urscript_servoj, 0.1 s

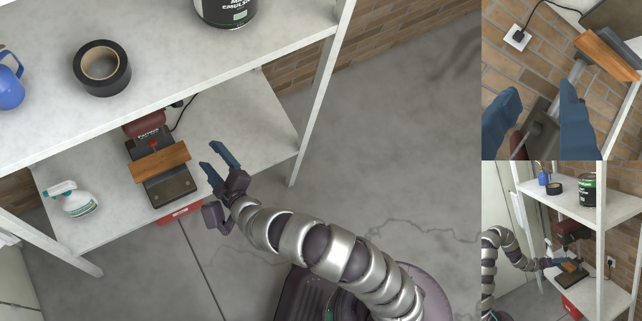R joints 11 14 -5 34 29 -19 -37, 624 -254 819, 69 -53 -49, 17 78 -60, 58. Torso joints 75. Camera 367 215 2319, 10 -32 -94, -95 -32 1
servoj([0.1987, 0.2385, -0.0813, 0.5994, 0.5096, -0.3265, -0.6540])
rq_move(128)
set_torso([0.075])

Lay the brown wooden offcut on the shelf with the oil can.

servoj([0.1556, 0.2850, -0.1223, 0.5968, 0.6236, -0.3880, -0.6951])
rq_move(134)
